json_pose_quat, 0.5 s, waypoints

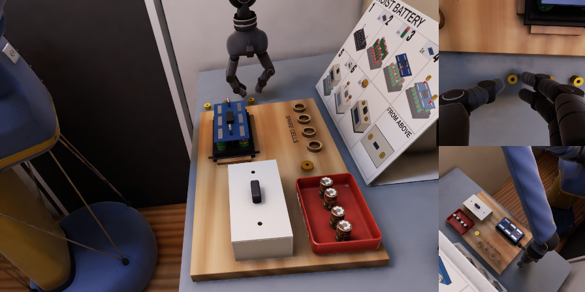R 713 -358 58, -1 0 -100, -86 52 1, 24, tips 0 -24 176, 15 23 178, -15 23 178. Base. Camera 287 -1037 515, 30 71 -64, 86 -50 -15
{"arm": {"position": [0.713, -0.358, 0.058], "rotation": [0.005, 0.492, -0.871, -0.002], "gripper": 0.024, "thumb": [0.000, -0.024, 0.176], "index": [0.015, 0.023, 0.178], "middle": [-0.015, 0.023, 0.178]}, "base": [0.000, 0.000, 0.000]}

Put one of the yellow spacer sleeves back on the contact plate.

{"arm": {"position": [0.715, -0.357, 0.022], "rotation": [-0.003, 0.492, -0.871, 0.000]}, "base": [0.000, 0.000, 0.001]}
